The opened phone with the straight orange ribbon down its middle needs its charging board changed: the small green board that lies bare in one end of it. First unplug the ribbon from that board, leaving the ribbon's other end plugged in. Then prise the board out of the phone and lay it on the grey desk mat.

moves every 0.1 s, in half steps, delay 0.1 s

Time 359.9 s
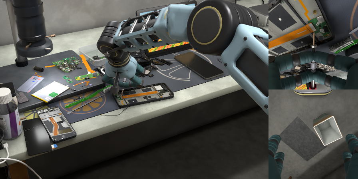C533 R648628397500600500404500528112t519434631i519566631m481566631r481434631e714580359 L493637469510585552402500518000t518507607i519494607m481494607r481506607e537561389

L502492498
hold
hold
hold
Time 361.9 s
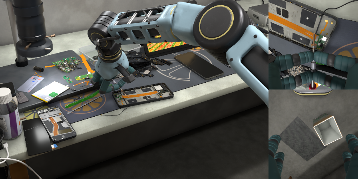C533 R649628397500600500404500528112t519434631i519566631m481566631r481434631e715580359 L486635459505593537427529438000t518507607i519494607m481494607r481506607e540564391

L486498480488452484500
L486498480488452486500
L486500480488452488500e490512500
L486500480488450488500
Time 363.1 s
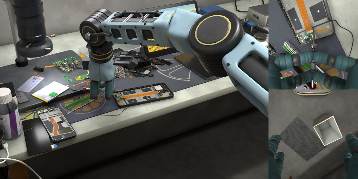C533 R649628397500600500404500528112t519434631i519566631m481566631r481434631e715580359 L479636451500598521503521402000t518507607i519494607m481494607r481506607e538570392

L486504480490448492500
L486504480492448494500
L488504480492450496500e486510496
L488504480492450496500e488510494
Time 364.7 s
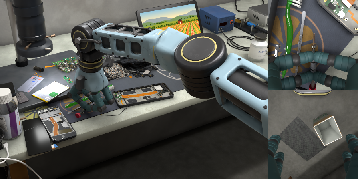C533 R649628397500600500404500528112t519434631i519566631m481566631r481434631e715580359 L471643441495600504584506446000t518507607i519494607m481494607r481506607e532580389

hold
hold
Lt500493494i500508495m500509494r500488485
Lt500498498i500503498m500503498r500495495
Lt500501500i500499500m500499500r500501500
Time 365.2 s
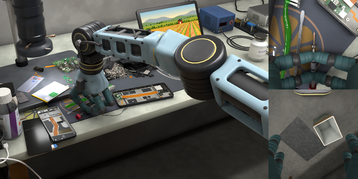C533 R649628397500600500404500528112t519434631i519566631m481566631r481434631e715580359 L471644441495600503584506446000t518507607i519494607m481494607r481506607e531580389

Lt500503500i500497500m500497500r500503500
Lt500505500i500495500m500495500r500505500
hold
Lt500502500
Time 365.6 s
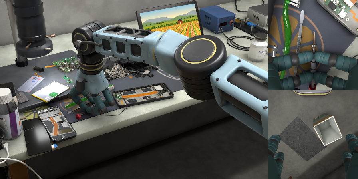C533 R649628397500600500404500528112t519434631i519566631m481566631r481434631e715580359 L471644441495600503584506446004t518511607i519491607m481491607r481509606e531580389

Lt500501500i500497500m500497501r500502501
Lt500502501i500496501m500496502r500503502
L502490496t500503501r500503502
L502480496t500505501i500495501m500495501r500505501
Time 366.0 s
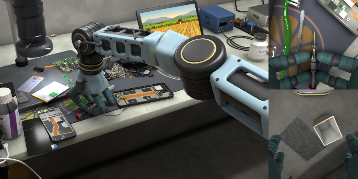C533 R649628397500600500404500528112t519434631i519566631m481566631r481434631e715580359 L471644441495600504584506446011t518513608i519487608m481487608r481513608e532580389

L502472496t500504501m500496501r500504501
L504470498500502500500
L510476504500516502500
L518482512498530506500
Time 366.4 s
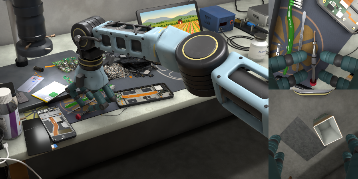C533 R649628397500600500404500528112t519434631i519566631m481566631r481434631e715580359 L471640441495600504583506444018t518517609i519483609m481483609r481516609e532578389

L524490517496542508500e520490512
L528492519496548508500r500501500
L528492521494550508500
L528494521494550508500
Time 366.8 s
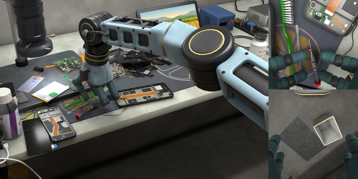C533 R649628397500600500404500528112t519434631i519566631m481566631r481434631e715580359 L475639445492600503566508425018t518517609i519483609m481483609r481517609e536576391

L526496521494548508500
L526498519494548508500
L528498519494548508500
L528498519492548508500
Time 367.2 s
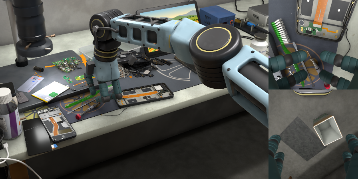C533 R649628397500600500404500528112t519434631i519566631m481566631r481434631e715580359 L478639448488599502543507410018t518517609i519483609m481483609r481517609e540576393

L528498521492548508500
L526500521492550506500
L528502521492550506500
L526504519492546506500
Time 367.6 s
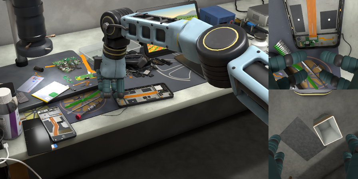C533 R649628397500600500404500528112t519434631i519566631m481566631r481434631e715580359 L482639452485599501517504401018t518517609i519483609m481483609r481517609e542577394

L520506512494532506500
L514508506
hold
L504504498500502500500
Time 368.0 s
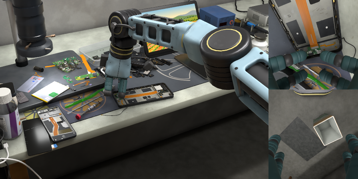C533 R649628397500600500404500528112t519434631i519566631m481566631r481434631e715580359 L485640454482598501503501400018t518517609i519483609m481483609r481517609e544579395

hold
hold
hold
L500502494
L500506494
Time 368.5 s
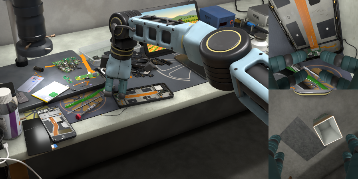C533 R649628397500600500404500528112t519434631i519566631m481566631r481434631e715580359 L485641454482598501502501400018t518517609i519483609m481483609r481517609e544579395

L500510494
L502510494
hold
L502502496
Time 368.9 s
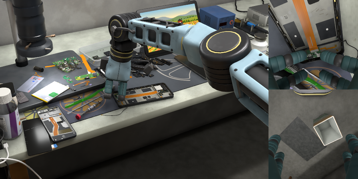C533 R649628397500600500404500528112t519434631i519566631m481566631r481434631e715580359 L485642454483598501502501400018t518517609i519483608m481483609r481517609e544580395

Li500499501
hold
L500500496500502500500i500499502
hold
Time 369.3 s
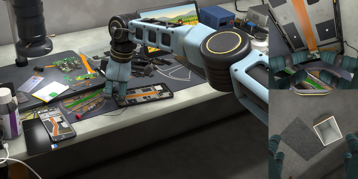C533 R649628397500600500404500528112t519434631i519566631m481566631r481434631e715580359 L485642454483598501502501400018t518517609i519483608m481483609r481517609e544580395

hold
Li500498503
hold
L500496496
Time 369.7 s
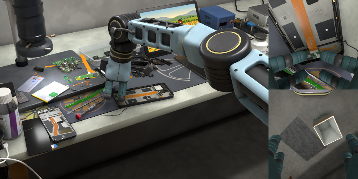C533 R649628397500600500404500528112t519434631i519566631m481566631r481434631e715580359 L485642454483599501501502400018t518517609i519483608m481483609r481517609e544580395

L498496496i500498503
hold
L498500496
L500502496
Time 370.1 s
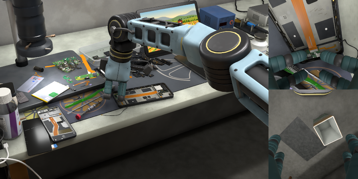C533 R649628397500600500404500528112t519434631i519566631m481566631r481434631e714580359 L484642454483599501501501400019t518517609i519483609m481483609r481517609e543580395

L502504498
hold
hold
L502502496
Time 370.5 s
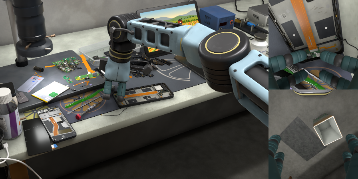C533 R649628397500600500404500528112t519434631i519566631m481566631r481434631e714580359 L484642454483599501502502400019t518517609i519483610m481483609r481517609e543580395

hold
Lt500500501
Li500499501
Lt500496500i500505500m500505500r500495500
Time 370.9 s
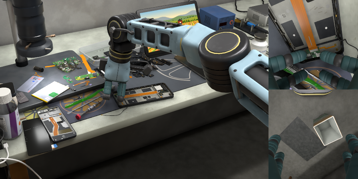C533 R649628397500600500404500528112t519434631i519566631m481566631r481434631e714580359 L484642454483599501502502400018t518517609i519482610m481483609r481517609e543580395

Lt500495500
Lt500495500i500505500m500505500r500495500
Lt500501500i500505500m500505500r500495500
L500502498i500506499m500505500r500495500
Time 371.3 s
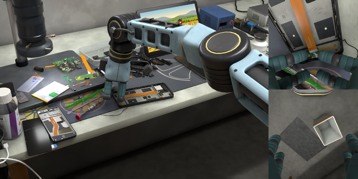C533 R649628397500600500404500528112t519434631i519566631m481566631r481434631e715580359 L484642454483599501501502400014t518514610i519485610m481488609r481512609e543580395

Li500506499m500505500r500495500
Li500506499m500505500r500495500
Lm500505500r500495500
hold
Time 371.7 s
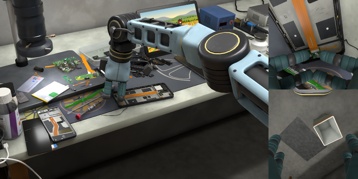C533 R649628397500600500404500528112t519434631i519566631m481566631r481434631e715580359 L484642454483599501502502400013t518517609i519487610m481493609r481507609e543580395

Li500506500
Li500506499
hold
Li500506499
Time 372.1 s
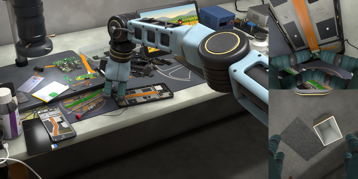C533 R649628397500600500404500528112t519434631i519566631m481566631r481434631e715580359 L484642454483599501502502400013t518517610i519488610m481494610r481507610e543580395

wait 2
Li500506499
hold
Li500507499
Lt500498498i500504497m500503497r500497497
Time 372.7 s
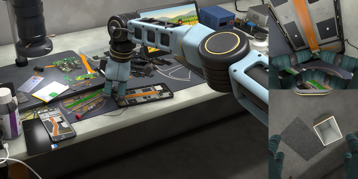C533 R649628397500600500404500528112t519434631i519566631m481566631r481434631e714580359 L485642454483599502502502400013t518517610i519489611m481494610r481507610e543580395

Lt500496498i500506496m500506496r500495496
hold
Lt500496498i500506496
hold
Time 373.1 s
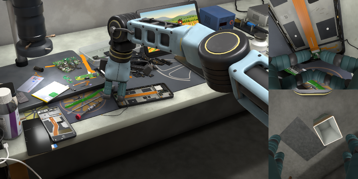C533 R649628397500600500404500528112t519434631i519566631m481566631r481434631e714580359 L484642454483599501502502400012t518517609i519488610m481495610r481506610e543580395

hold
L500498494e500492498
L500496494
L500492496
L500490496
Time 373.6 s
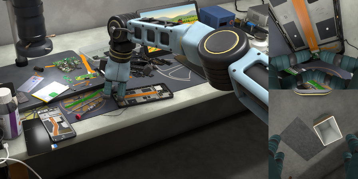C533 R648628397500600500404500528112t519434631i519566631m481566631r481434631e714580359 L484642454483599501502501400012t518517609i519488610m481495610r481506610e543579395

L502486496
L502486496t500498498i500505497m500504497r500496497
L502488496t500498499m500503498r500497498
hold
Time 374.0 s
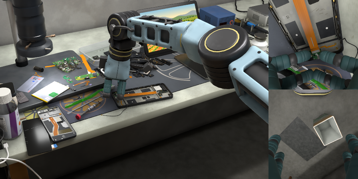C533 R649628397500600500404500528112t519434631i519566631m481566631r481434631e715580359 L484640454483598501502501400012t518517609i519489610m481494610r481506610e543578395

hold
hold
L496498494
L492498492
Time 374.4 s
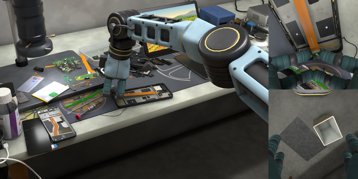C533 R649628397500600500404500528112t519434631i519566631m481566631r481434631e715580359 L484640454483598501501501400012t518517609i519489610m481494610r481506610e543577395

L486498490
L484498488
L484496486
L486496486
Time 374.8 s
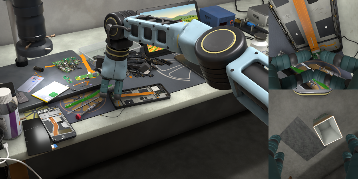C533 R648628397500600500404500528112t519434631i519566631m481566631r481434631e715580359 L481640452483598501501501400012t518517609i519489610m481494610r481506610e541578394

L490496488
hold
hold
hold
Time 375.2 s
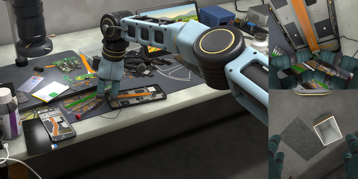C533 R649628397500600500404500528112t519434631i519566631m481566631r481434631e715580359 L480640451483599501501501400012t518517609i519489610m481494610r481506610e541578394

hold
hold
L502498498500500502500
L504496498500500514500
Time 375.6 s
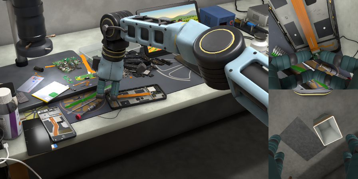C533 R649628397500600500404500528112t519434631i519566631m481566631r481434631e715580359 L480640451483598501502501400012t518517609i519489610m481494610r481506610e541578394

L504494498499498526500
L506490498501500538500
L504488498499498542500
L504488498499500546500
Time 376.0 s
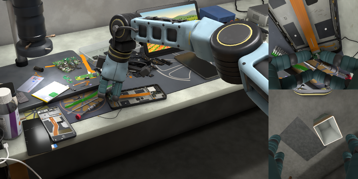C533 R649628397500600500404500528112t519434631i519566631m481566631r481434631e715580359 L480639452467594501502502400012t518517609i519489610m481494610r481506610e553576398

L502490496499500544500
L504492496499500544500
L502492496499500540500
Re498502500 L502494498499500528500e540520503
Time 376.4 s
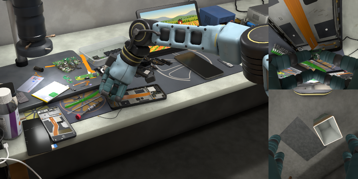C533 R649628397500600500404500528112t519434631i519566631m481566631r481434631e714580359 L480638451445584500501501400012t518517609i519489610m481494610r481506610e566580400

L498496496
hold
hold
hold
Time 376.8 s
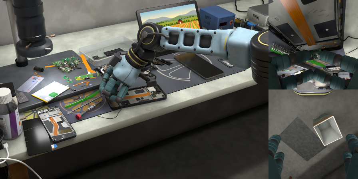C533 R648628397500600500404500528112t519434631i519566631m481566631r481434631e714580359 L479638451440580500501501400012t518517609i519489610m481494610r481506610e568580400

hold
hold
hold
hold
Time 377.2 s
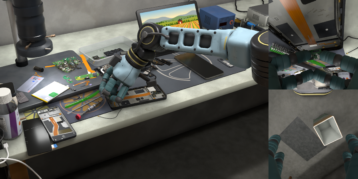C533 R649628397500600500404500528112t519434631i519566631m481566631r481434631e715580359 L479638451440580500501501400012t518517609i519489610m481494610r481506610e568580400

hold
hold
hold
hold
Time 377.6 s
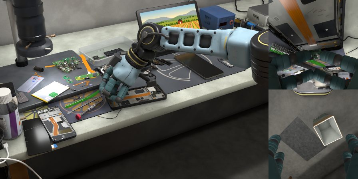C533 R649628397500600500404500528112t519434631i519566631m481566631r481434631e715580359 L479638451440580500501501400012t518517609i519489610m481494610r481506610e568580400

hold
hold
hold
hold
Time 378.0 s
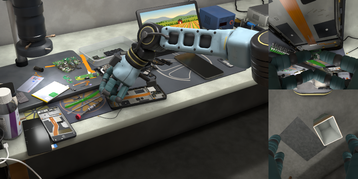C533 R649628397500600500404500528112t519434631i519566631m481566631r481434631e715580359 L479638451440580500501501400012t518517609i519489610m481494610r481506610e568580400

hold
L506488502500502492500
L514480506500508484500
L534470517501516476500
L555470527499524472500
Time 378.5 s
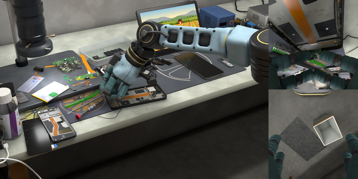C533 R649628397500600500404500528112t519434631i519566631m481566631r481434631e715580359 L480636452444583501499501400012t518517609i519489610m481494610r481506610e567577400

L583474540499532470500
L603482550497536470500
L617488557495538470500
L625496559493538470500e504484498
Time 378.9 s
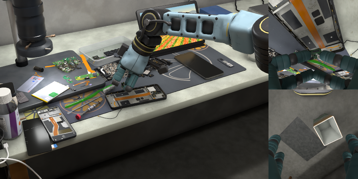C533 R649628397500600500404500528112t519434631i519566631m481566631r481434631e715580359 L493633459459591509483501402012t518517609i519489610m481494610r481506610e569571399

L625504559493536472500m500504497r500496497e498496500
L621514557493532474500i500505497e488508502
L609524550492526478500r500495497
L595532542494520482500t500497498i500506496m500505496
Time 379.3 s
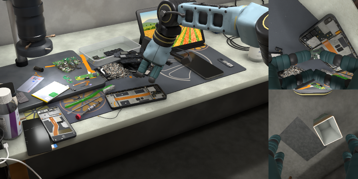C533 R649628397500600500404500528112t519434631i519566631m481566631r481434631e714580359 L513634469475596511464501407012t518517609i519489610m481494610r481506610e568571399

L571536530496512488500
L550536519498506492500
L528530509
L512524502i500504497m500504497r500496497
